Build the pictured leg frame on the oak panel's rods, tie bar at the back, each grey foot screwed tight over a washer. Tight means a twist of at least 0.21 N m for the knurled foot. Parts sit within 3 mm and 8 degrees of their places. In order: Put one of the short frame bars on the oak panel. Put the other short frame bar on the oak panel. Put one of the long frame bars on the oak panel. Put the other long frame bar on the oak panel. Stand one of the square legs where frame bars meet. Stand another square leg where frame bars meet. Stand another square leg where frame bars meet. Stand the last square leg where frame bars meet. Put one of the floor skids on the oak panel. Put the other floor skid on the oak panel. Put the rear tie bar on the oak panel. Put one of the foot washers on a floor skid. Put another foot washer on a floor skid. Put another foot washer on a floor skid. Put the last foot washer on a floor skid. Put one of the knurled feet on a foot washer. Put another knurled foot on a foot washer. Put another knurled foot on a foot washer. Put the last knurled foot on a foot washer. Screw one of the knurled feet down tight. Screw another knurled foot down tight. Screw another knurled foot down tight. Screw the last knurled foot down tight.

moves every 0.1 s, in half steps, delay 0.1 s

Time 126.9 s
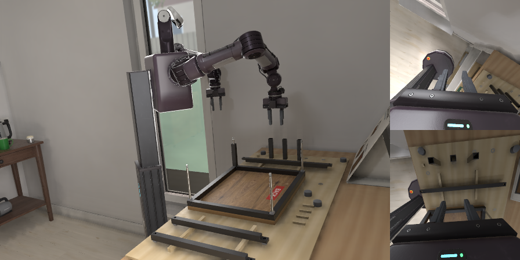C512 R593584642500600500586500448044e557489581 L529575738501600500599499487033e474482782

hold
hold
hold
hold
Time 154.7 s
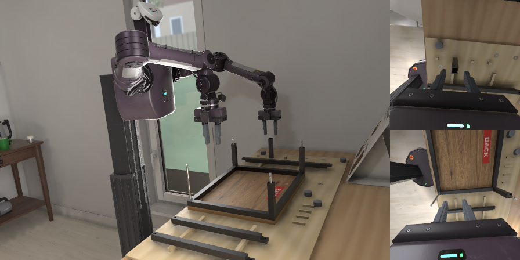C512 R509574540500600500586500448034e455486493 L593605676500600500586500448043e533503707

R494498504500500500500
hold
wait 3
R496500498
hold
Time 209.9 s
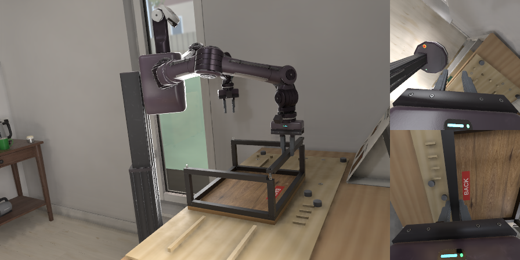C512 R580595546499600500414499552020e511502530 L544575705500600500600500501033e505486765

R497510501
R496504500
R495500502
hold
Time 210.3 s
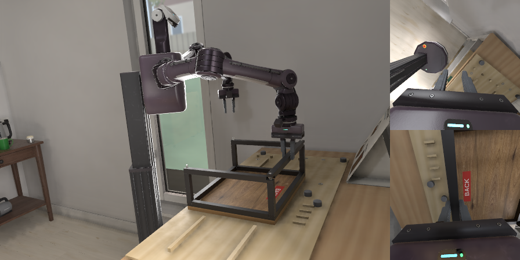C512 R580597546499600500414499552020e512503530 L544575705500600500600500501033e505486765

hold
R497496501
R500496500
R502496501
hold
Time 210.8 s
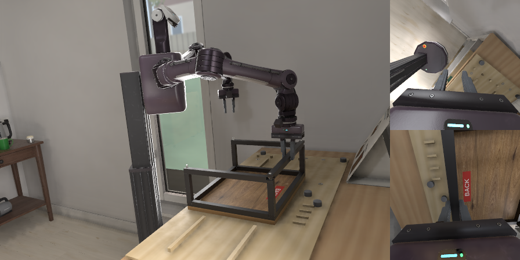C512 R580597546499600500415499552020e512503531 L544575705500600500600500501033e505486765

R498498504e506496505
R498502504e508498506
R497504503e508500506
R497502503
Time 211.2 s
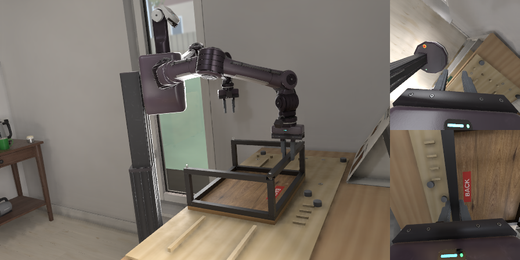C512 R580598546499600499414499552020e513502531 L544575705500600500600500501033e506486765

hold
hold
R495492502
R495488502
R497490503
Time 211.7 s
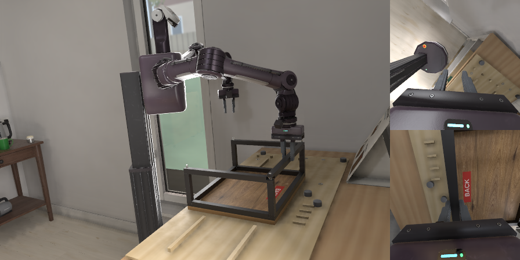C512 R580598546499600500414499552020e512502530 L544575705500600500600500501033e505486765

R498494504
R501496503
R502498501
R500498500
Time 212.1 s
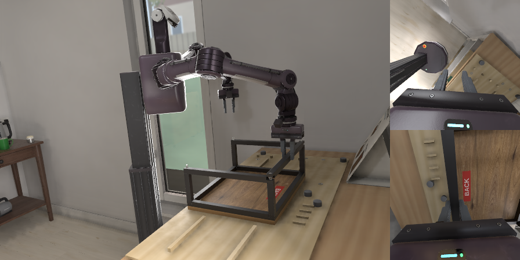C512 R580597546499600500414499552020e512502531 L544575705500600500600500501033e505486765

R498496499
R496496498
hold
R495496502
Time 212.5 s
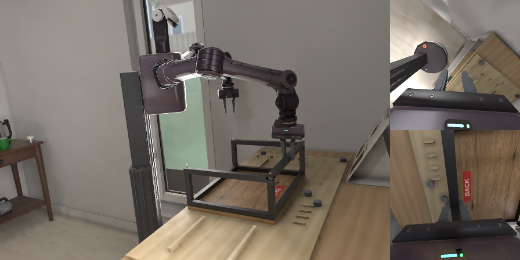C512 R580598546499600500415499552020e512502531 L544575705500600500600500501033e505486765

hold
R496498505
hold
R498496504
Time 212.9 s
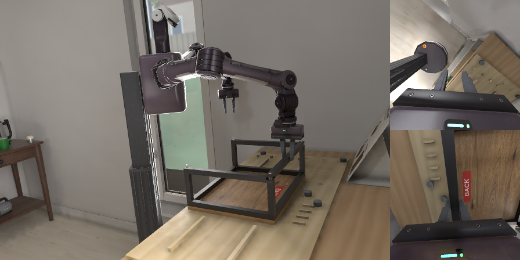C512 R580598546500600500415499552020e512502531 L544575705500600500600500501033e505486765

R499496502
R500496500
R500498500
R497500501
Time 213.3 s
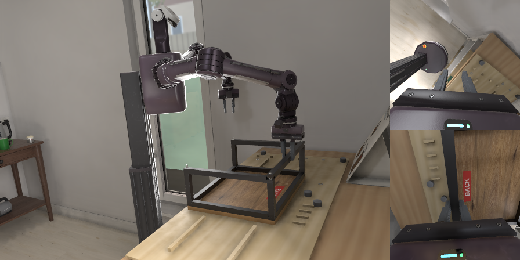C512 R580598546499600500415499552020e512502531 L544575705500600500600500501033e505486765

R496500500
hold
hold
hold
R496492505
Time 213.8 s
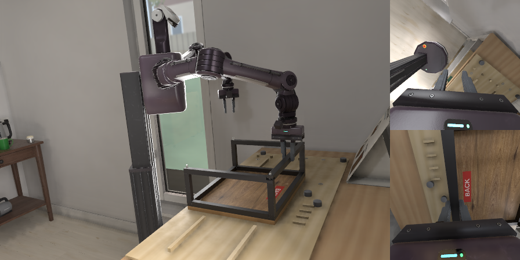C512 R580599546499600500414499552020e512502531 L544575705500600500600500501033e505486765

R494488504501500498500
R496490505
R498494504
R501496503
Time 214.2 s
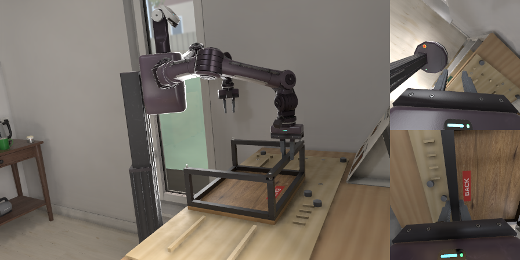C512 R580598546500600501415500552020e511502530 L544575705500600500600500501033e505486765

R502496501
R501496498
R499496497
R496496498
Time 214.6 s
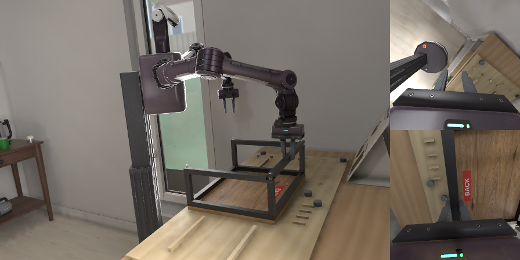C512 R580598546500600501415499552020e512502531 L544575706500600500600500501033e505486765

R495496497
R494498499
R494498504
hold
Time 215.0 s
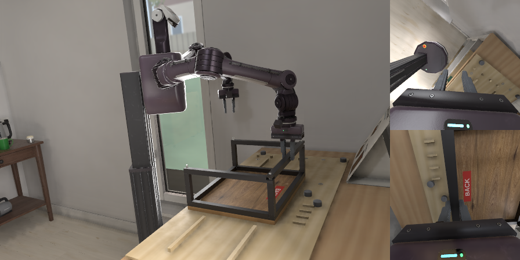C512 R580598546500600501414500552020e511502530 L544575705500600500600500501033e505486765

R497496505
R500496504
R501496503
R500496500
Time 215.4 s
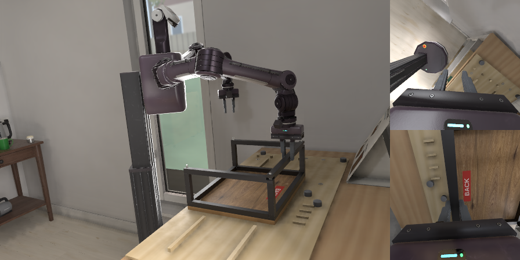C512 R580598546500600501414500552020e512502530 L544575705500600500600500501033e505486765

R500498500
R497500501
R496500500
hold
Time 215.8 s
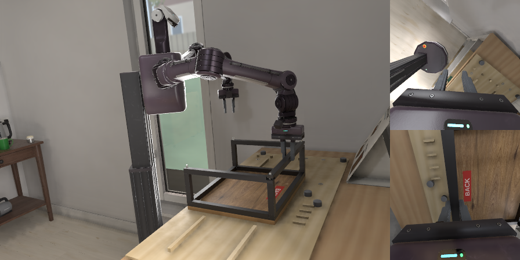C512 R580598546500600501414500552020e512503530 L544575705500600500600500501033e505486765

hold
hold
R497502503
R497506503
hold
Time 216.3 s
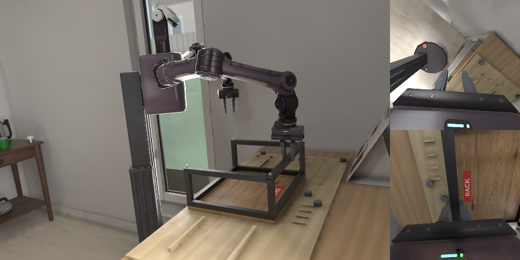C512 R580599546500600501414500552020e512503530 L544575705500600500600500501033e505486765

hold
hold
R497498501500500500514
hold
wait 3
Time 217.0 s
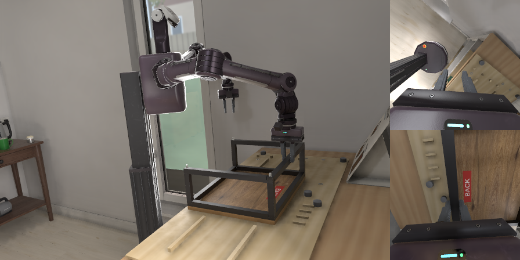C512 R580600546500600501414500552031e512503530 L544575705500600500600500501033e505486765

hold
R497490501 L502504496500500500495
R497472503 L510516489
R491458509 L518528480
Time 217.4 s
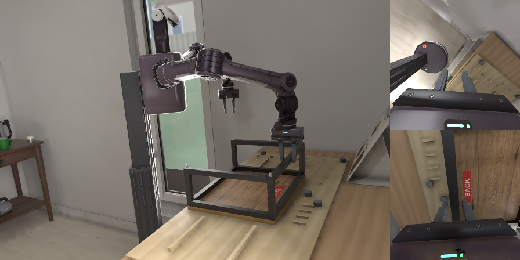C512 R580598546500600501414500552034e511502530 L544576705499600500600501501033e508486764

R483448518 L527536471
R472442531e484480492 L537546462
R461440546e483472494 L545558455499502497500
R449448562e484468497 L549566450
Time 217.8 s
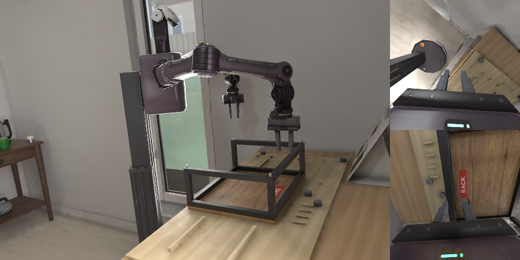C512 R576587551501600501414500552034e506498528 L552585697499600500600501500028e520488755

R439460575 L549568450
R432472581 L548570449500502500500
R430478584499500502500e498480504 L547570451
R429480586e507472510 L545570455499502497500
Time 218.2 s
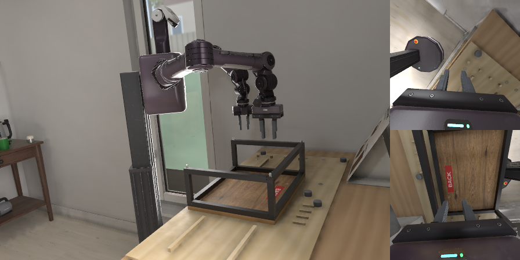C512 R563579567501600501414500552034e503494527 L563601686499600501600501499028e533496740

R431480587e512476512 L540568461
R436484581e516470518 L529566470
R445486567e519472522 L522564477
R458488553e517480516 L516558485
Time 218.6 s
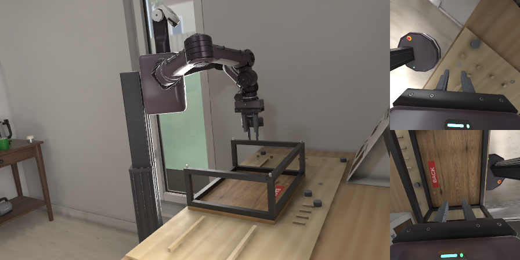C512 R549575585500600500414500552034e504488529 L571616677500600500600500498028e540506728

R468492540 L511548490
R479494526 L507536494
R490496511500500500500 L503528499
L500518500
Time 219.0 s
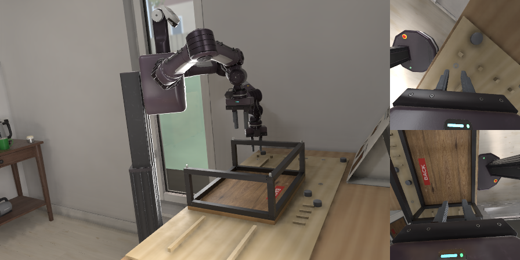C512 R543574592500600500415500552034e506486531 L574626675500600500600500498028e541512724

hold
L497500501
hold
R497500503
